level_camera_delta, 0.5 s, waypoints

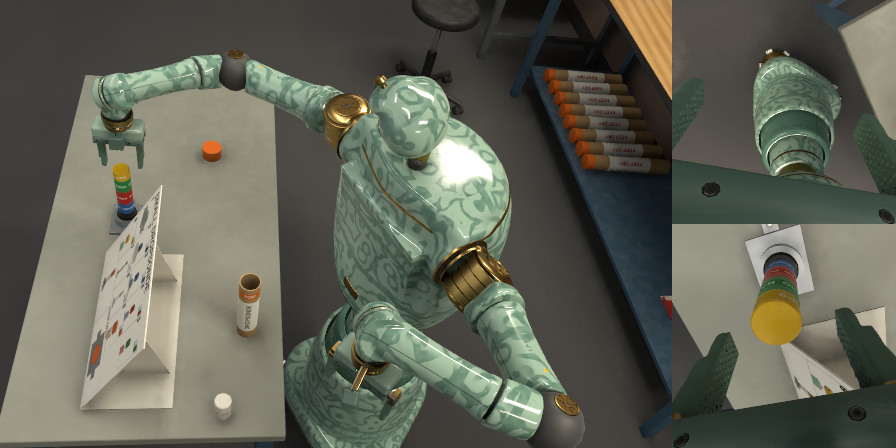R -346 1185 1145, -1 100 -1, 100 1 4, 72. L 198 1082 535, 0 100 0, -78 0 62, 110. Base. Camera 1409, 11 76 64, 99 -15 0

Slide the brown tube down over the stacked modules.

R673479456500500499500 L500500500 B500500500
